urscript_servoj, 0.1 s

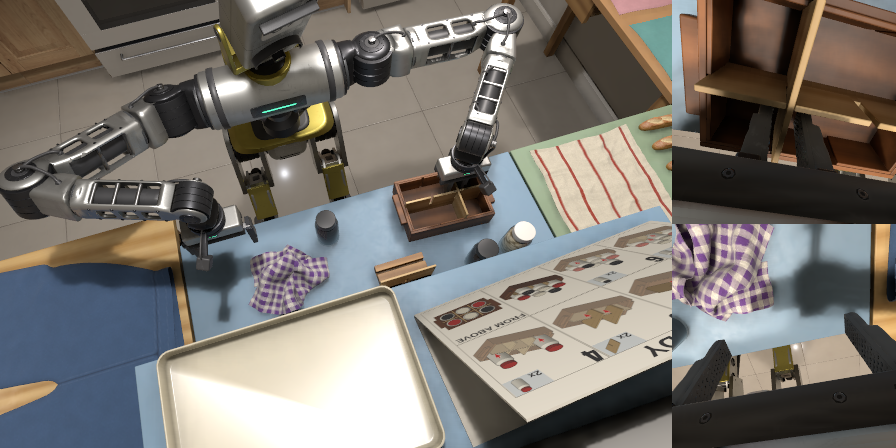R joints 118 55 -102 128 -71 89 -109, 327 -188 982, 0 0 -100, 0 -100 0, 110. L joints 90 92 -94 130 87 -87 35, 298 362 878, 0 0 -100, -5 -100 0, 22. Torso joints 350. Base. Camera 713 -22 1849, -38 7 -92, 28 96 -4
servoj([2.0662, 0.9588, -1.7877, 2.2381, -1.2318, 1.5507, -1.8959]) # right
rq_move(0) # right
servoj([1.5749, 1.6139, -1.6435, 2.2632, 1.5263, -1.5181, 0.6033]) # left
rq_move(205) # left
set_torso([0.350])
set_base([0.000, 0.000, 0.0000])

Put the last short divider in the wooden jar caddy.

servoj([1.5841, 1.6152, -1.6289, 2.2651, 1.5406, -1.5365, 0.6031]) # left
